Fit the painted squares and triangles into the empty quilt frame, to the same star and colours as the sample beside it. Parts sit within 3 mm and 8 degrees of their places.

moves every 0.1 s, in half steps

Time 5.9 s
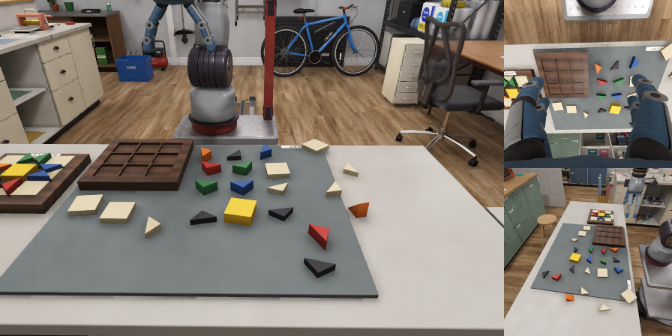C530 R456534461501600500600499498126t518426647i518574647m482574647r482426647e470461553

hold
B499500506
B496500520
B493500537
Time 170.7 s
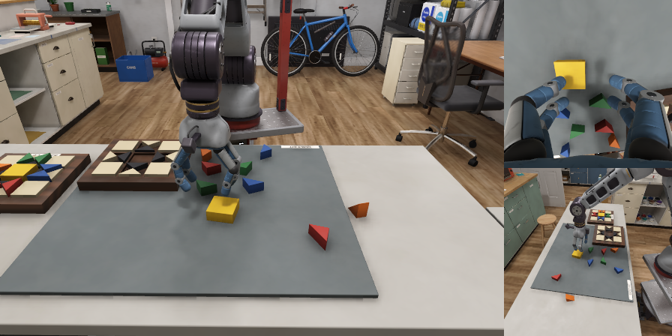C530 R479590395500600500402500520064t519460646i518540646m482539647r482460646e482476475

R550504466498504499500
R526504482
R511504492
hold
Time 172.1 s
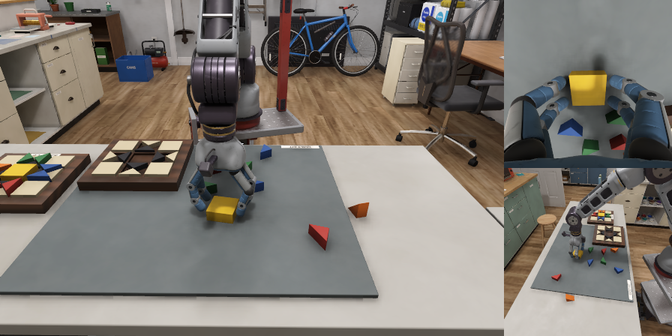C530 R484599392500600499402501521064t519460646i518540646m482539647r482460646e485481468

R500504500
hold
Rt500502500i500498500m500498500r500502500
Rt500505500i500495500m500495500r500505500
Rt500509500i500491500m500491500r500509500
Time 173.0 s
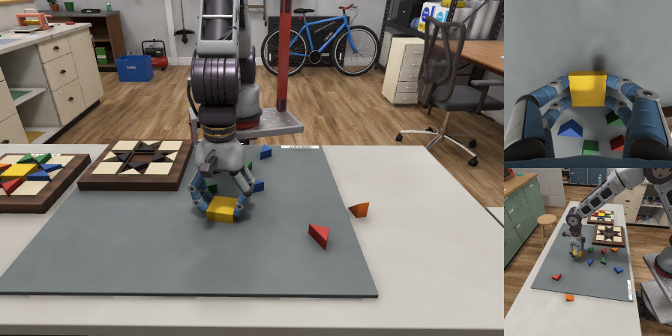C530 R484600392500600499402501521052t519466646i518534647m482534647r482466647e485481468

hold
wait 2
R499488502
R495474504503498499500
R480460516
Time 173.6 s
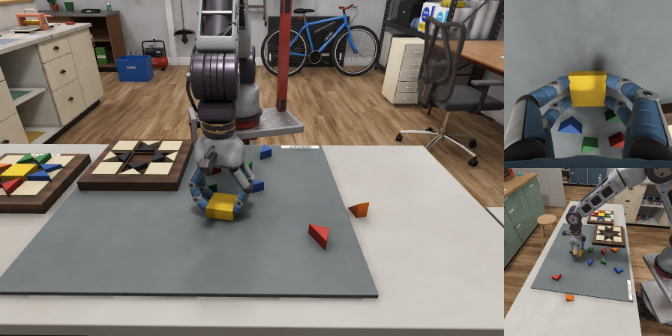C530 R484597392501600500402501520051t519466646i518534646m482533647r482466646e484480469

R461454533501496498500
R441454554501494498500
R423466570503494499500
R415480577504492497500
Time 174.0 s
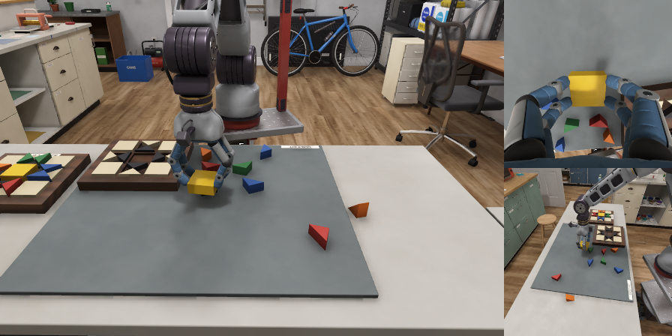C530 R471588403502600501401502517051t519466646i518534646m482533647r482466646e479473480

R412492577502492496500
R411500579504492497500
R413500580503492499500
R414500578503492499500
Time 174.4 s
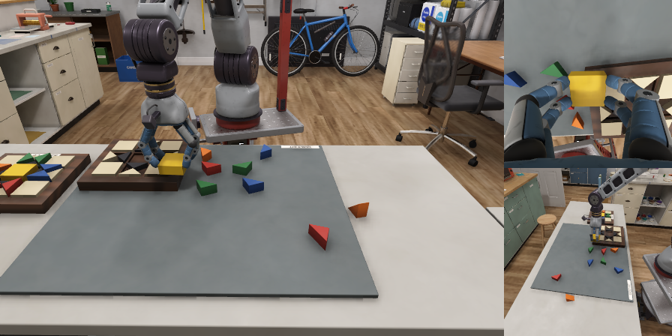C530 R452587420504600502401504511051t519466646i518534646m482533647r482466646e472468490

R412498577504492497500
R416500575504492497500
R423500570503492499500
R440504556503494499500
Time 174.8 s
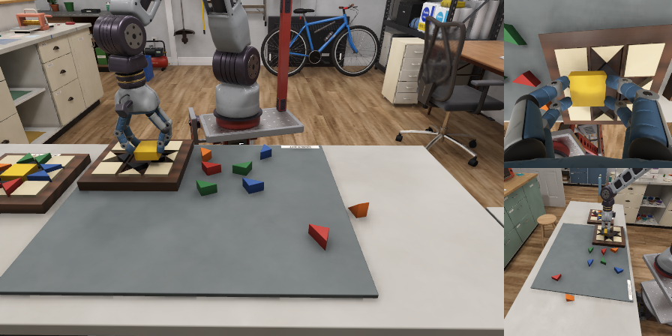C530 R434587436506600504400505505051t519466646i518534646m482533647r482466646e465466498

R458506539501496498500
R478506520
R489504508
hold
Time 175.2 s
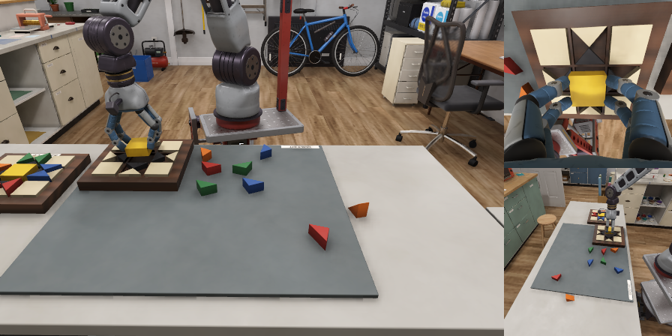C530 R427588441506600504400506503051t519466646i518534646m482533647r482466646e463466500

R500500500502500501500
hold
hold
hold
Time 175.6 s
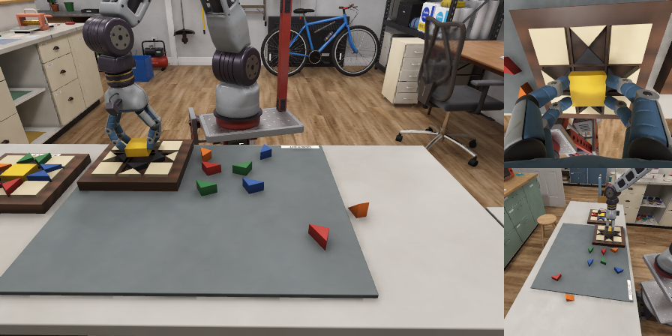C530 R427588441506600505400506503051t519466646i518534646m482533647r482466646e463466499

R500508500498500499500
R499516502496500500500
R499518502
R500514500
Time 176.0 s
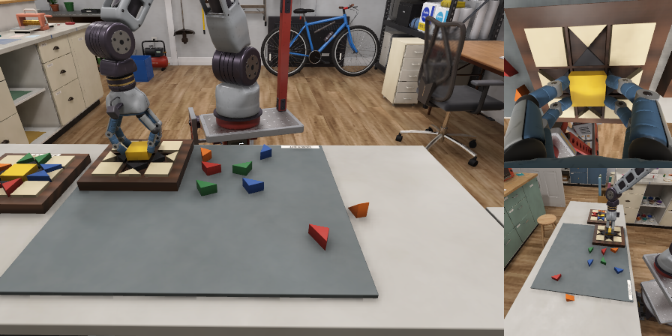C530 R427591442506600503400506503051t519466646i518534646m482533647r482466646e462466499

R500512500
R500510500
R496506498
R496504495
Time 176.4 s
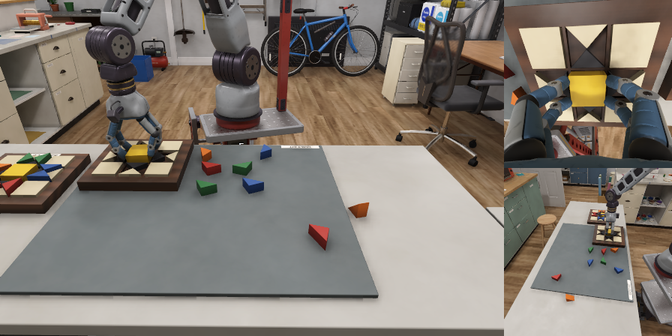C530 R427593441506600503400506503051t519466646i518533646m482533647r482466646e461467498

R499504497496500503500
R502506501493500508500
R504506502493500508500
R504504502494500506500t500507499i500491498m500491498r500510498
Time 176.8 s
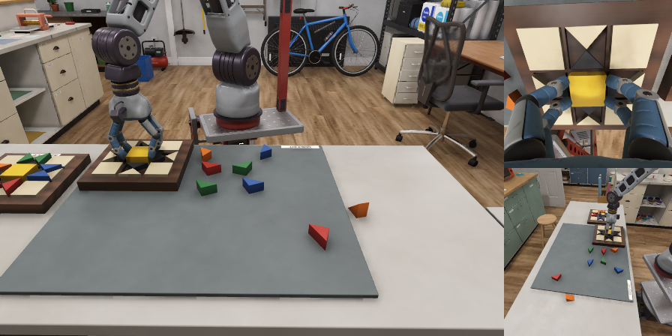C530 R427595441502600499400502502051t519466646i518533646m482533647r482466646e462466499

R502502501495500504500t500502500i500497500m500497500r500503500
Rt500499500i500501500m500501500r500499500
hold
Rt500499500r500499500
Rt500499500i500501500m500501500r500499500
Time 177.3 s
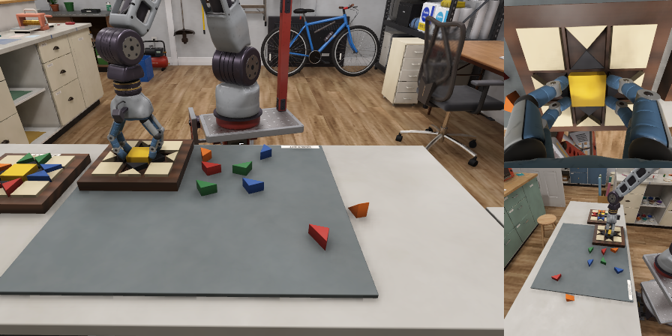C530 R427595441501600498400501502055t519464646i518535647m482535647r482464647e463466499

Rt500497500i500503500m500503500r500497500
Rt500496500i500505500m500505500r500496500
hold
hold
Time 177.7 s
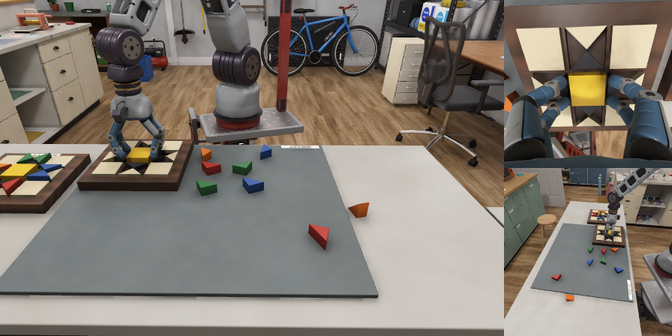C530 R427595441501600498400501502062t519461646i518539647m482539647r482461647e463466499

hold
hold
R500492500
R504482502
R516474504
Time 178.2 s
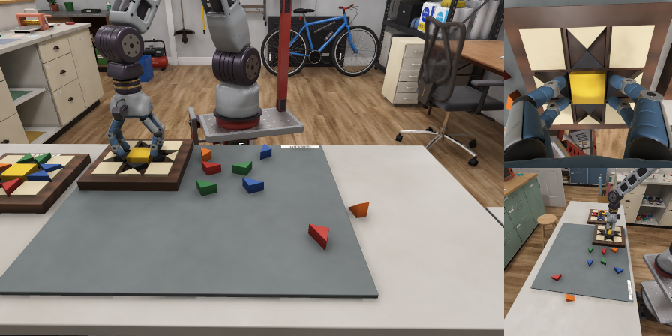C530 R427593441501600498400501502063t519460646i518540647m482540647r482460647e464465501

R533472507500502500500t500502500i500498500m500498500r500502500
R563480509500504500500t500505500i500495500m500495500r500505500
R588492514501506498500t500509500i500491500m500491500r500509500
R604498518503508499500t500510500i500489500m500489500r500511500
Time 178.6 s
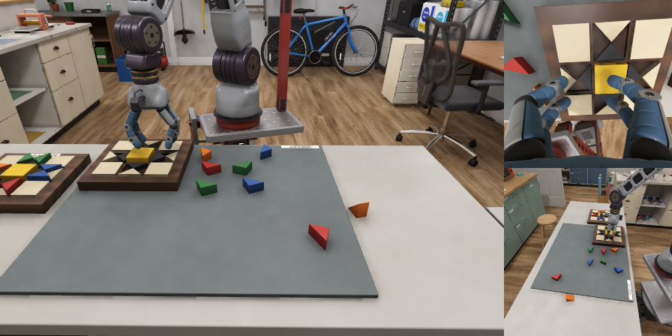C530 R440589444501600498400501505054t519465647i518536647m482536647r482465647e471462507

R609498518502510501500t500511500i500488500m500488500r500512500
R613500518500508500500t500511500i500488500m500488500r500512500
R612500520499508497500t500505500i500495500m500495500r500505500
R610500519501508498500t500504499i500493498m500493498r500507498
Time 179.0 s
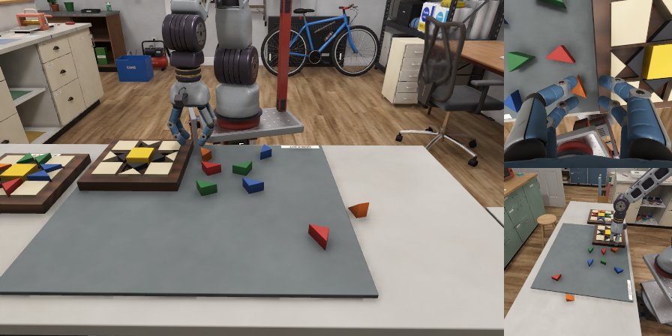C530 R464589448500600499401500512029t519478647i518523647m482523647r482477647e481459514

R611500518501508498500t500501500i500499500m500498500r500501500
R611500518501508498500t500504500i500496500m500496500r500504500
R610500519501508498500t500502500i500497500m500497500r500503500
R607500517501508498500t499500500i500500501m500499500r500500501
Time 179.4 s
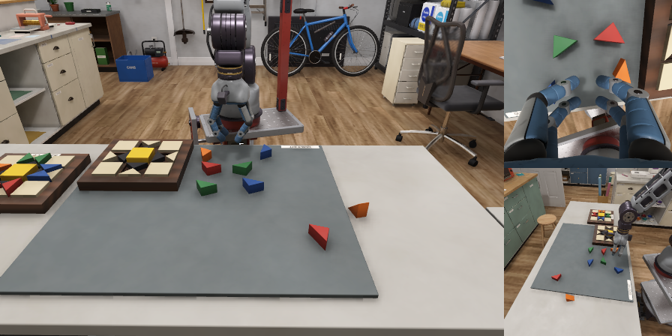C530 R488589453500600499402500518022t519481646i518519646m482519646r482481646e486458519

R598502517499508497500t499500500i500500501r500501500
R577508513499506497500t500504499i500495498m500495498r500505498
R555512507501504498500t500501500i500498500m500499500r500501500
R530510503t500501500i500497499m500498500r500502500
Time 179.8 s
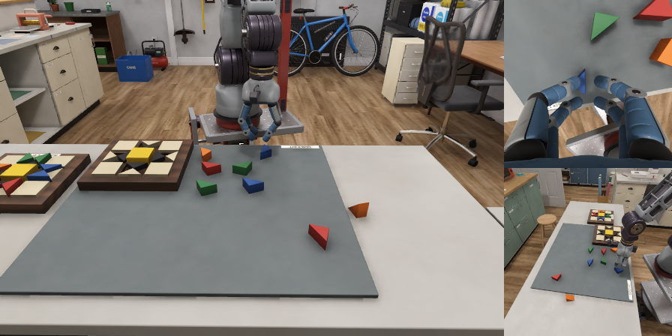C530 R506590456500600500402500522018t518483646i518516646m482516645r482484645e490458519

R513508500t500503499i500493498m500494498r500506498
Rt500500501i500501501m500501501r500499501
Rt500499501i500503501
hold
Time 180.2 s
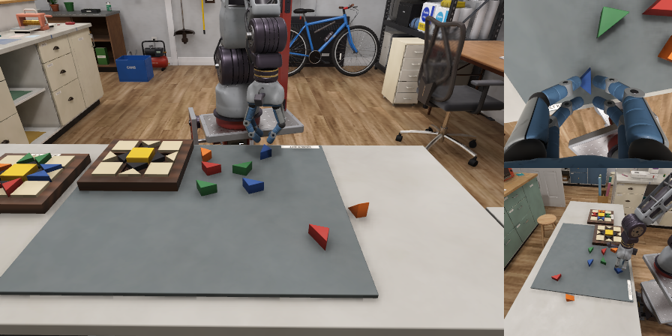C530 R507591456500600500403500522017t518483647i518516646m482516646r482484646e491458518

Rr500498500
hold
hold
R500516500
R499534502
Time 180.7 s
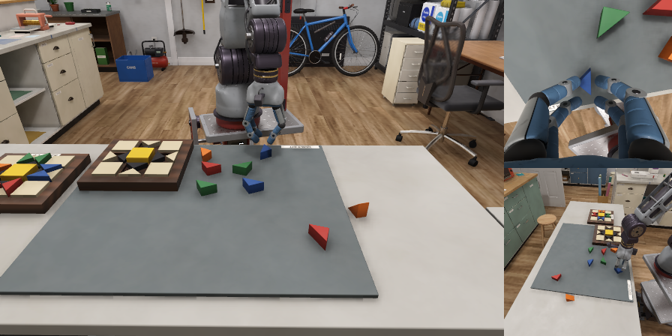C530 R507592456500600500403501522020t518482647i518518647m482517647r482482646e491459517

R499538502
R499532502
R500522500
R500512500
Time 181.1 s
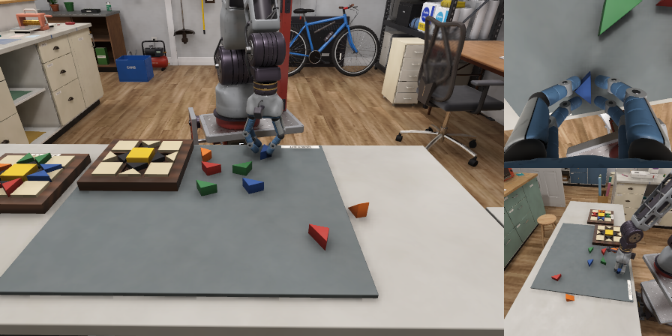C530 R507599457500600500403500522020t518482647i518518647m482517647r482482646e493460510

hold
hold
Rt500502500i500498500m500498500r500501500
Rt500505500i500495500m500495500r500505500
Rt500506500m500495500
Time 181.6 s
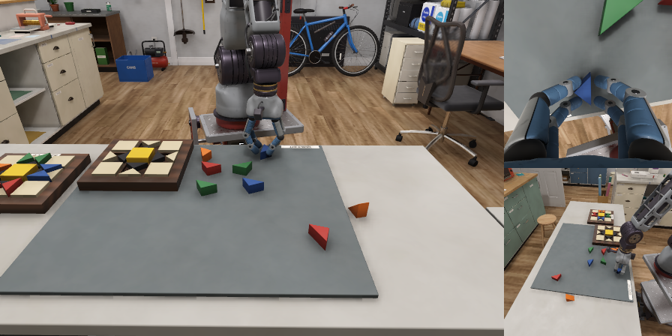C530 R507600457500600500403500522016t518484647i518516647m482516647r482483646e493460510

Rt500505500i500495500m500495500r500505500
Rt500505500i500495500m500494500r500505500
Rt500501500i500499500m500499500r500505500
Rt500504498i500495498m500495498r500504498
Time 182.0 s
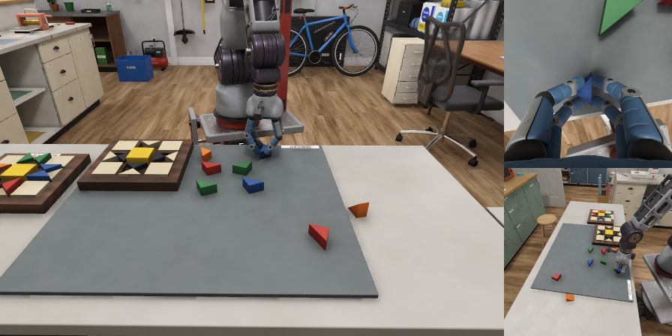C530 R507600457500600500403500522009t518488647i518513647m482513648r482487647e493460510

Rt500507497i500490496m500490495r500509496
Rt500508496i500488495m500487494r500510495
Rt500506497i500491496m500490496r500508496
hold
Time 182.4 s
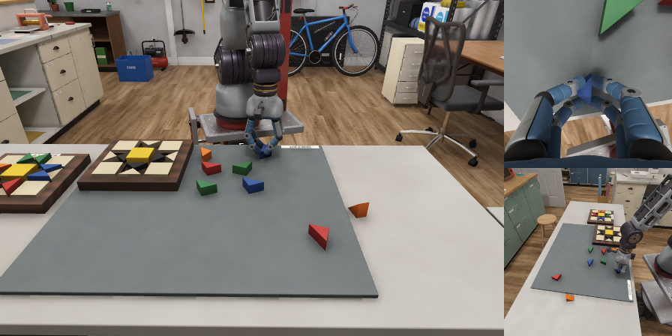C530 R507600457500600500403500522006t519489646i518512646m482511646r482488646e493460510

Rr500508497
Rm500491497
R500498500500498500500
R496488498500496500500
R489474496500490500500
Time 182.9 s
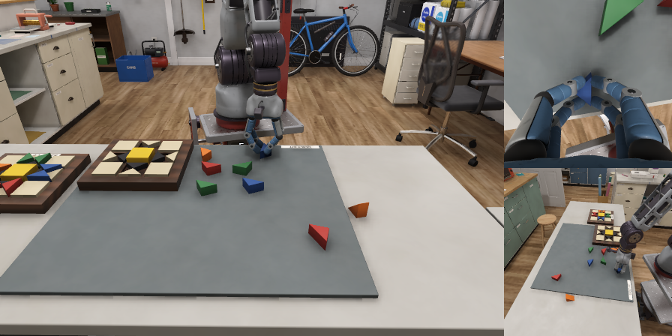C530 R507599456500600500402500521006t519489646i518512646m482511647r482488646e492460511

R463458489500472500500
R436450479500450500500
R412452473500432500500
R399460468500422500500t500507498i500490496m500490496r500511496
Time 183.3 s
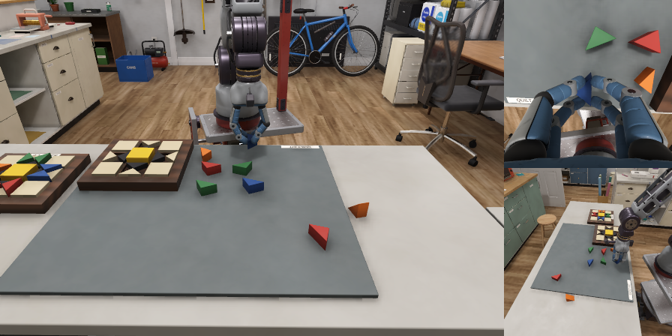C530 R494589452501600499401501487006t519489646i518512646m482511647r482488646e488458518

R393476467501416503500t500508497i500488495m500488495r500512495
R391490466501412503500r500513495
R389498465499410502500
R388500464499410502500
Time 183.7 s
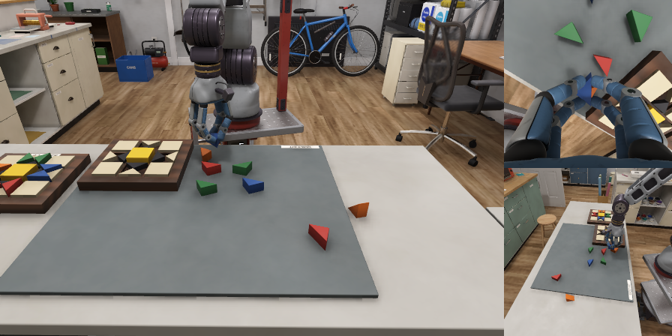C530 R471585444501600499429500430006t519490646i518512646m482511646r482488646e482459514

R389502465501414503500
R393504467501416503500
R411506472499428502500
R434508480499446502500
